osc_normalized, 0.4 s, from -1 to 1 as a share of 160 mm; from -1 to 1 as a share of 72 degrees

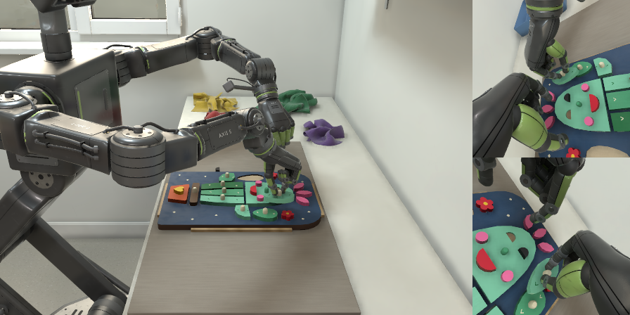R 561 18 888, 0 -1 -100, 79 61 -1, 0, tips 15 36 124, 16 58 126, 7 44 66, -10 42 59, -22 41 54. L 524 127 937, 0 1 -100, -59 81 1, 40, tips 15 -9 125, 15 -84 126, 6 -43 74, -10 -40 66, -21 -40 59. Base. Camera 646 -957 1433, -18 89 -43, 98 20 1

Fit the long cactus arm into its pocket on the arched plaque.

[-0.355, 0.586, -0.003, 0.003, -0.002, 0.016, 0.99, 0.000, -0.014, 0.004, -0.006, 0.012, 0.004, 0.000, 0.001, 0.006, 0.000, 0.000, 0.000, -0.002, 0.003, -0.010, -0.265, 0.586, 0.000, -0.004, -0.003, -0.138, 0.16, 0.000, 0.000, 0.000, 0.000, 0.000, 0.000, 0.000, 0.000, 0.000, 0.000, 0.000, 0.000, 0.000, 0.000, 0.000, 0.000, 0.000, 0.000]
